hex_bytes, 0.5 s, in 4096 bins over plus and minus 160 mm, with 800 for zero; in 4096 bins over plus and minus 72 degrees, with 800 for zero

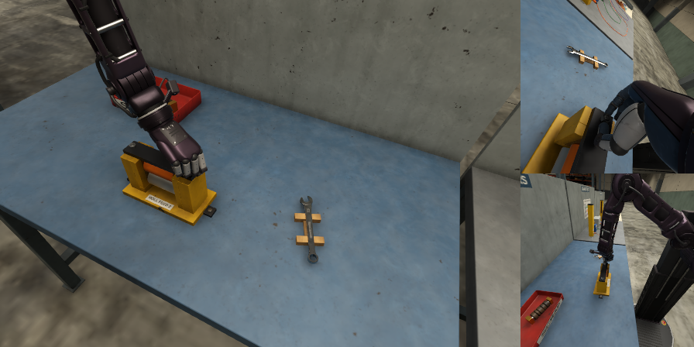R -120 452 428, 0 100 0, 81 0 -58, 6, tips 14 24 90, 15 50 92, 5 36 62, -8 33 55, -18 33 50. Base. Camera 573, 4 72 69, 100 -5 0

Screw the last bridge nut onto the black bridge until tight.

7F77EC7F77FC804DF5FFF8058597E78127A97D18037FD7CA8008007D58078007D1800800800
